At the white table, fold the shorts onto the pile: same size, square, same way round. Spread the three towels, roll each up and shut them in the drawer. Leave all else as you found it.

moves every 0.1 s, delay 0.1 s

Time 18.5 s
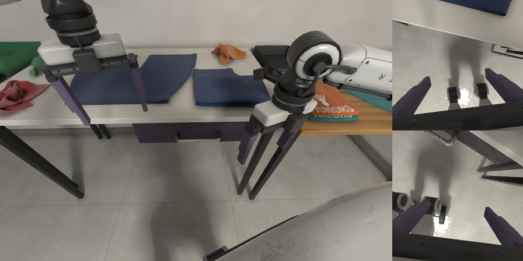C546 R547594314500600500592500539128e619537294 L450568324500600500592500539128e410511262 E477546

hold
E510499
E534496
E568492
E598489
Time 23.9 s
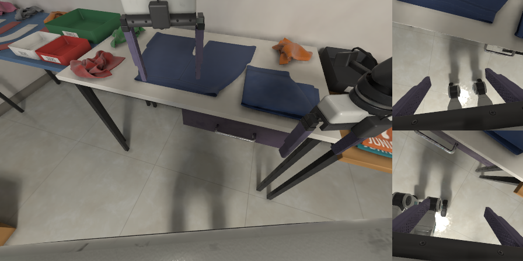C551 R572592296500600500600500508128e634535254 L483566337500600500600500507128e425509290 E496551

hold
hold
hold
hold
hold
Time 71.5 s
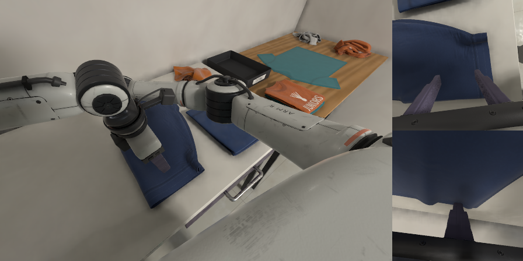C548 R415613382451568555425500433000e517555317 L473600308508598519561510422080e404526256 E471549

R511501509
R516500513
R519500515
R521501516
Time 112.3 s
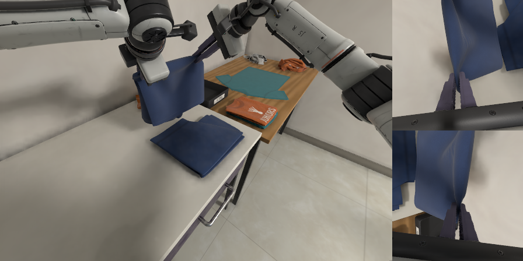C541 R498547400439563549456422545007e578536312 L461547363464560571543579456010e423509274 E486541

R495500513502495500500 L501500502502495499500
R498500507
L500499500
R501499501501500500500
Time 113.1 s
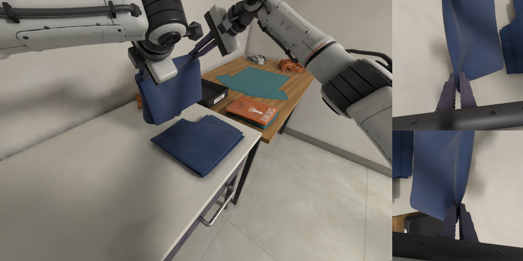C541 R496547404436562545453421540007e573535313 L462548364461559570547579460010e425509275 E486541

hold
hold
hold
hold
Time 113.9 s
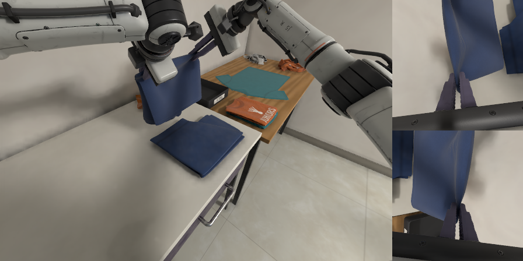C541 R496547404436562545453421540007e573535313 L462548364461559570547579460010e425509275 E486541

hold
hold
hold
hold
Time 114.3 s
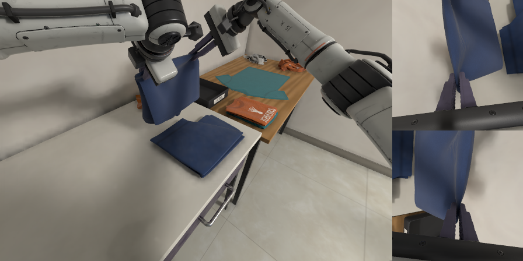C541 R496547404436562545453421540007e573535313 L462548364461559570547579460010e425509275 E486541

hold
hold
hold
hold
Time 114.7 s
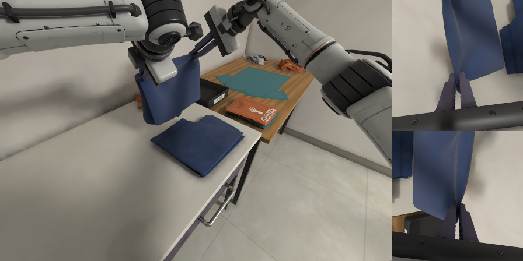C541 R496547404436562545453421540007e573535313 L462548364461559570547579460010e425509275 E486541

hold
hold
hold
hold
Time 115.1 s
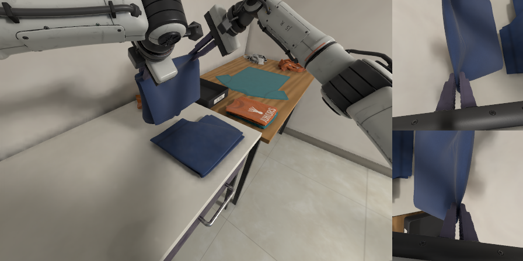C541 R496547404436562545453421540007e573535313 L462548364461559570547579460010e425509275 E486541

hold
hold
hold
hold
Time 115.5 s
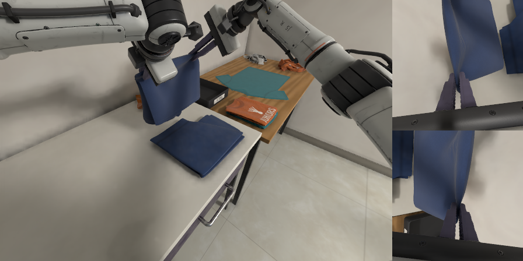C541 R496547404436562545453421540007e573535313 L462548364461559570547579460010e425509275 E486541

hold
hold
hold
hold
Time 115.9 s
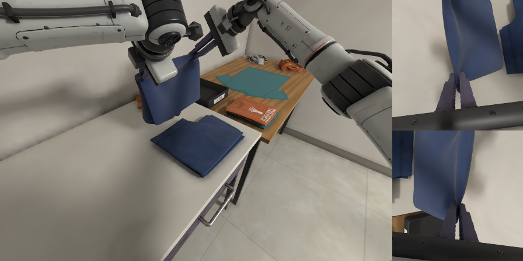C541 R496547404436562545453421540007e573535313 L462548364461559570547579460010e425509275 E486541

hold
hold
hold
hold
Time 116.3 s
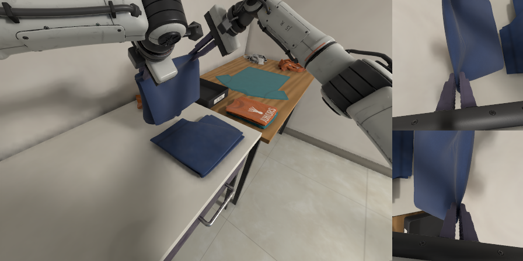C541 R496547404436562545453421540007e573535313 L462548364461559570547579460010e425509275 E486541

hold
hold
hold
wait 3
R505504498 L505503496500499500500
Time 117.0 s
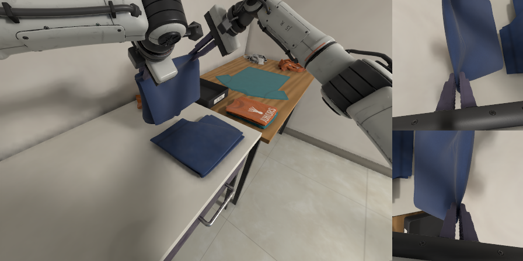C541 R496547404436562545453421540007e573535313 L462548364461559570547579460010e425509275 E486541

R510508495500501500500 L510507493500499499500
R514513492499501499500 L514511490499500498500
R515516489 L514514489499500498500
R514519488499500498500 L513517488499500498500e505502502
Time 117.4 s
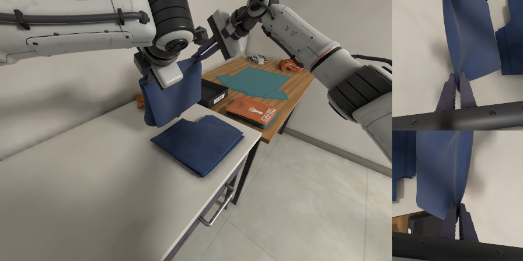C541 R499551402436562546453422541007e578537312 L465551361461560570548578460010e427510276 E486541

R514519489498500498500 L513519488498500498500
R514520489498500498500 L513519488
R514520489498500498500 L512520488498500498500
R514520489498500497500 L513519489498500498500
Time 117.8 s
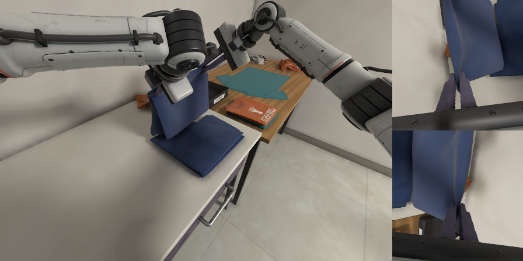C541 R505559397438565544451424543007e587542310 L471559357463563568550576458010e429512277 E486541

R514520488 L513519489498500498500
R514520488499500498500 L513519488498500498500
R514520488498500498500 L513519488
R514519488498500498500 L513518488499500498500
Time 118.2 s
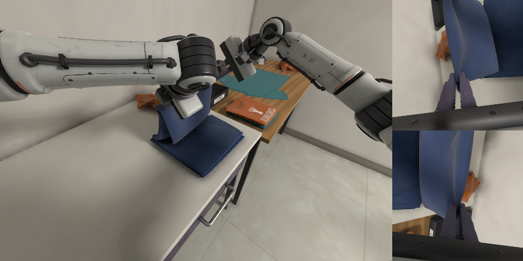C541 R511568392440568543449427544007e595547306 L478568351465566566552573455010e432517280 E486541

R514520488498500498500 L514518488498500498500
R514519488498500497500 L514518488498500498500
R514520487498500497500 L514519488498500498500
R514520488498500498500 L513518488498500498500e507505502
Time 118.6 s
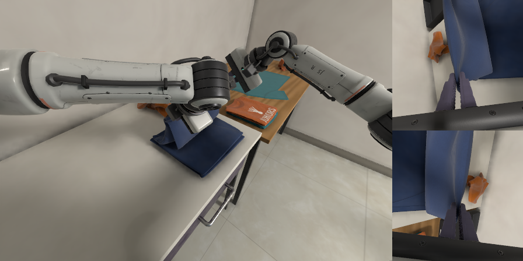C541 R516575388442570541447429546007e600549303 L483575347466568565554571454010e434520281 E486541

R514520488498500498500 L513518488498500498500
R513519488498499498500 L514518488498500497500
R513519488498499497500 L514519488498500497500
R514519488497500497500 L513519488498500498500
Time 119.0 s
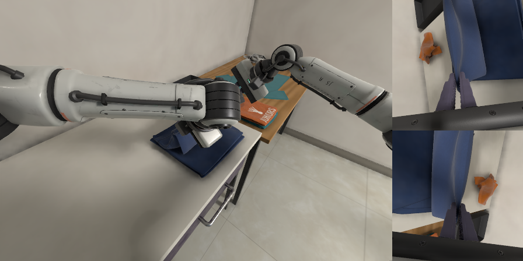C541 R522584383444573539444432548007e606551299 L489583342469571563556567452010e438523282 E486541

R514519488 L513519488498500498500
R513519488498500498500 L513518488498500497500
R513519489498500497500 L513518489498500497500
R510515491498500497500 L510515491
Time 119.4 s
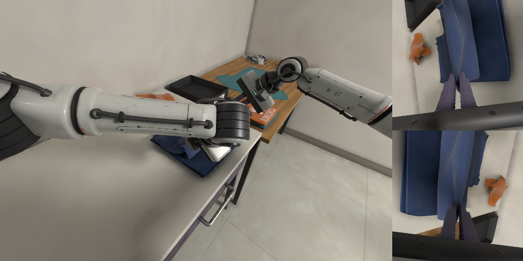C541 R528592377447576537442435550007e611553295 L495592337471574561559564450010e441528283 E486541

R508511494 L507510493499500499500
R504505497 L504505496
R501502499
hold
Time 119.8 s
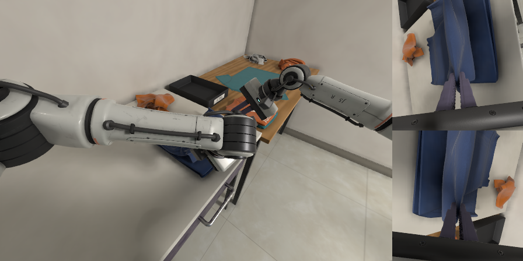C541 R532597375449578536441438551007e613553292 L498596334473575560560562449010e444531284 E486541

hold
hold
R502503498 L502502498
R505505496 L504506496500500499500
R508508494 L506509494
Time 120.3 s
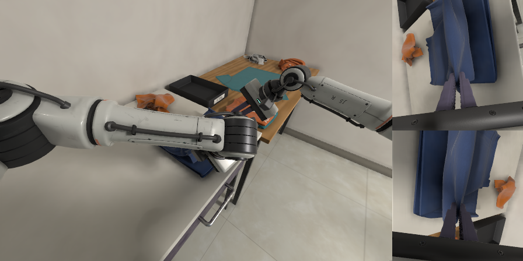C541 R532598374449578536441438551007e613553292 L499597333473575560560562449010e444531284 E486541

R508510493500499501500 L507510493501501499500
R509511493501499501500 L508510493501501499500
R509510493 L509511492500501499500e506503500
R509510493501500501500 L509510492500501499500
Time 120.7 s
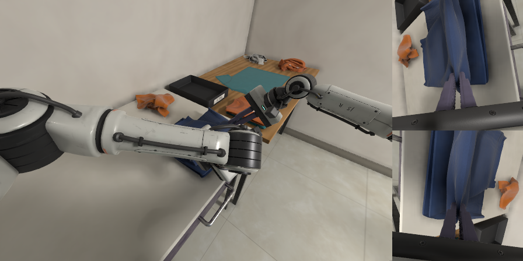C541 R536602371447577536441436550007e618554287 L503602330475575561560561449010e447534284 E486541

R509511493 L508510492
R509511493501500501500 L508510492
R508510494501500501500 L509510492
R507508495501500501500 L507508493
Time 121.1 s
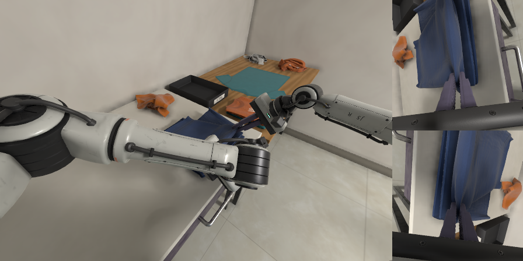C541 R540607368446575537443434549008e622554282 L506606327475575561560561449010e450536284 E486541

R506507496 L505506495
R504504498500500500500 L503503497
hold
hold
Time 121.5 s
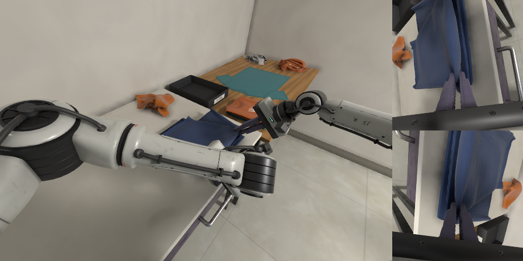C541 R541608367445574538443433548008e623554281 L508608326475575562560562449010e452537284 E486541

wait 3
R499499502499500499520 L499498501498501499518
R498496503499500499522 L497495502497501497520
R501495501 L499494499497501496500
R504494497500500500522 L503493496498501496509
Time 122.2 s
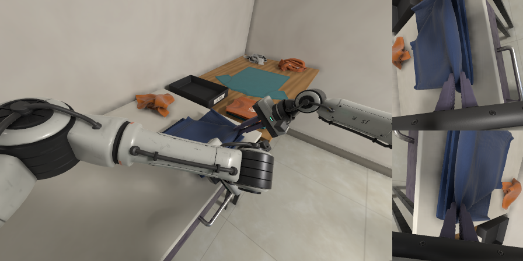C541 R541607367445575537443434549020e623554281 L507606326478577560561559447030e449536284 E486541

R506493494 L504493495498501497500
R508494493 L504493494498501497500
R507493494500500499500 L503493495498500496500
R506493495500500499503 L501493496498500496504
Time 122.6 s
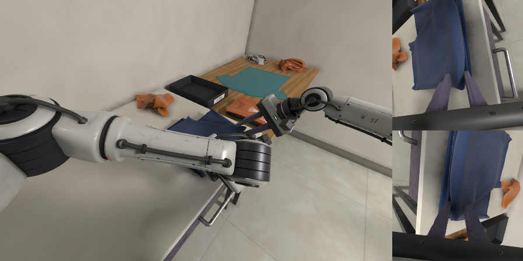C541 R543605365445574538443433548032e625552279 L508604324482579558563555445031e447535284 E486541

R505492497 L499493497499501496500
R504492496499500500500 L499492497499501497500
R504491496499500499500 L499491497498500497500
R505491497499500499503 L498491497498500496503
